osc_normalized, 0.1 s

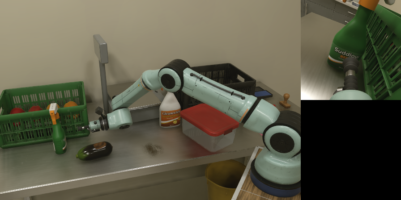R 1061 54 94, 71 70 -10, 62 -55 57, 40. Camera 220 828 777, 46 -76 -45, -86 -51 -2

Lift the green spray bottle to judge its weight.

[0.028, 0.032, -0.017, 0.011, 0.001, 0.002, -1.00]
